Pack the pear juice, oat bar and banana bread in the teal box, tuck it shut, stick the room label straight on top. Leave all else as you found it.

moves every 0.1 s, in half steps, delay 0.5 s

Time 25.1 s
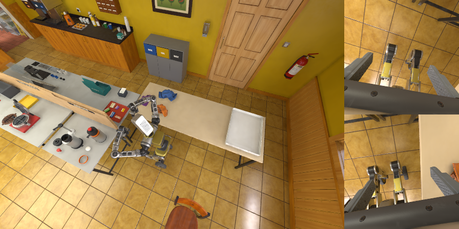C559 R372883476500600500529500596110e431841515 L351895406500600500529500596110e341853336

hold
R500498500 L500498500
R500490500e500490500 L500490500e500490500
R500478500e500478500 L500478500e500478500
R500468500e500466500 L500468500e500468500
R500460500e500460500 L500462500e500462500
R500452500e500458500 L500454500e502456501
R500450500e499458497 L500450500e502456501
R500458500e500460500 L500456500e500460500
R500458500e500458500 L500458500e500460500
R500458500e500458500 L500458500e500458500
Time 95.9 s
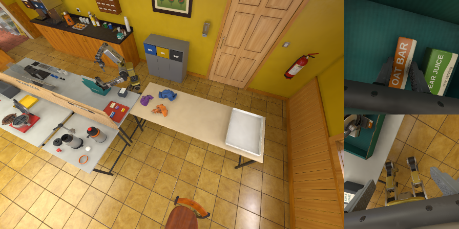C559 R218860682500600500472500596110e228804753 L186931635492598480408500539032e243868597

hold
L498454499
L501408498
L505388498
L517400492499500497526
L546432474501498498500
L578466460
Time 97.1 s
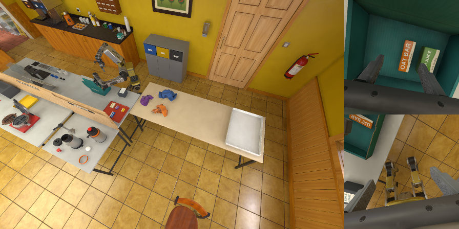C559 R218860682500600500472500596110e228804753 L193906631492598481407500538069e246857592

L597504446
L592506439501496498500
L583510429501496498500
L567516416502496496500
L550520406
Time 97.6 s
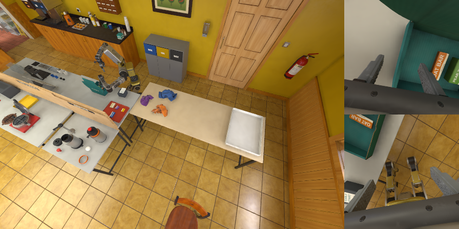C559 R218860682500600500472500596110e228804753 L219905618492598483407499536069e266857573

L537520400503498499500
L531522398503496499500
L528522396
L525524397500496500500
L527524398
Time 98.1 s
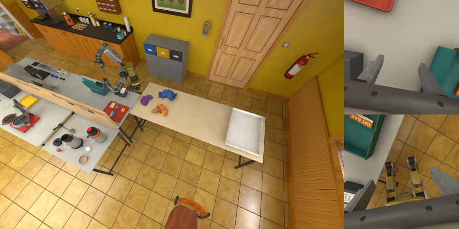C559 R218860682500600500472500596110e228804753 L241907598494599484405500533069e295859561

L528522396501498498500
L528522396501498498500
L524520404500498500500
L515512441500498500500
L504504480
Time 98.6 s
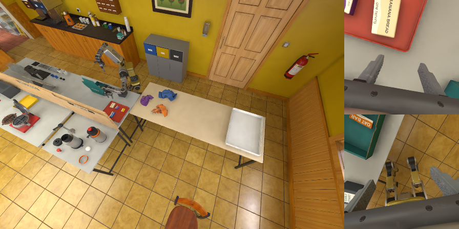C559 R218860682500600500472500596110e228804753 L249913571495599486405500530069e320860562

hold
hold
hold
hold
L499524502
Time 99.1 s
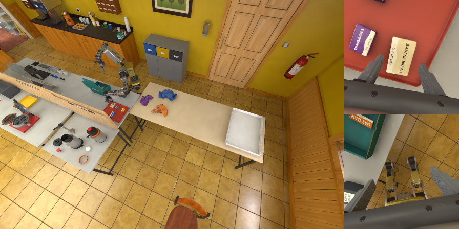C559 R218860682500600500472500596110e228804753 L255918548496599487404500528069e328860564

L500548500
L500558500
L500554500
L502532501
L502510501
hold
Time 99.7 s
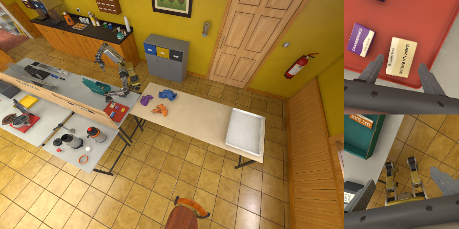C559 R218860682500600500472500596110e228804753 L255922549496599487404500528069e328860563

L500500500500500500497
hold
hold
L500500500500500500497
hold
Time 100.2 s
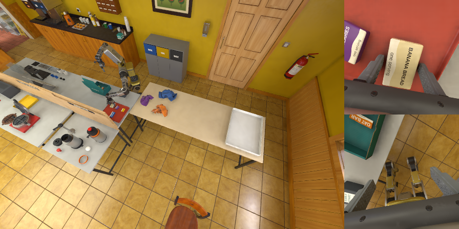C559 R218860682500600500472500596110e228804753 L255931549496599487404500528069e327860563

L500500500500500500497
hold
L500500500500500500497
hold
L500500500500500500497
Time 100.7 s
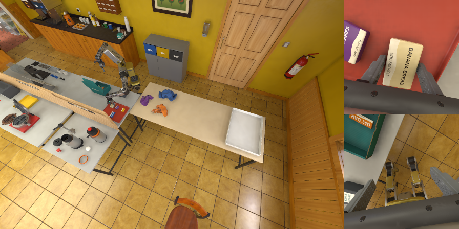C559 R218860682500600500472500596110e228804753 L255931549496599487404500528063e327860563

hold
L500500500500500500497
hold
hold
L500500500500500500497
